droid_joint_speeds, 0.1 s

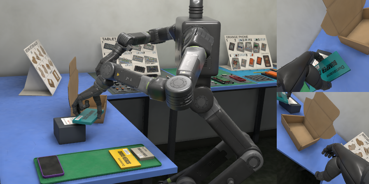R joints 58 67 -66 125 54 -60 36, 424 -222 143, 0 0 -100, 91 42 0, 62, tips 15 8 124, 21 85 125, 4 85 125, -12 86 122, -27 88 109. L joints 34 61 -39 114 49 -64 29, 466 285 105, -1 0 -100, -97 24 1, 74, tips 15 -2 124, 23 -91 125, 6 -91 125, -10 -43 56, -22 -42 51. Torso joints 283. Base. Camera 290 1723 623, -2 -96 -28, -100 1 4

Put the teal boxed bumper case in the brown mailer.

[0.00, 0.00, 0.00, 0.00, 0.00, 0.00, 0.00, 0.36, 0.000, 0.000, 0.000, 0.000, 0.000, 0.000, 0.000, 0.000, 0.000, 0.000, 0.000, 0.000, 0.000, 0.000, 0.000, 0.15, -0.58, -0.18, 0.16, -0.72, -0.79, 0.85, 0.38, 0.000, 0.000, 0.000, 0.000, 0.000, 0.000, 0.000, 0.000, 0.000, 0.000, 0.000, 0.000, 0.000, 0.000, 0.000, 0.000, 0.000, 0.000, 0.00]
